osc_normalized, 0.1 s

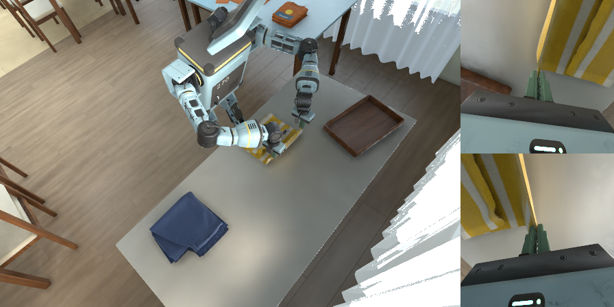R 539 -138 109, 5 1 -100, 100 3 5, 4. L 533 110 108, 5 -1 -100, -100 -2 -5, 3. Base. Camera 1017 -766 1404, -43 32 -84, 72 69 -11

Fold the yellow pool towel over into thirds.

[-0.073, 0.000, 0.034, 0.004, -0.015, 0.000, 0.92, -0.065, 0.005, 0.036, -0.001, -0.017, 0.000, 0.93, 0.000, 0.000, 0.000]
